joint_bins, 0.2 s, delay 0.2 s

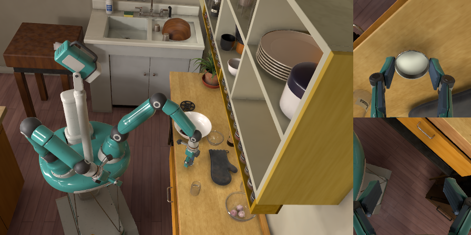R joints -29 15 123 32 35 -108, 357 65 178, 1 65 -76, 93 28 25, 96. L joints 49 16 101 -16 50 -13, 321 545 47, 0 -3 -100, -46 89 -3, 54. Torso joints 533. Camera 1314 -213 1585, -61 39 -69, 45 89 10

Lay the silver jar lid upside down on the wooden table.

128 128 129 128 127 128 254 129 131 129 127 124 128 120 128
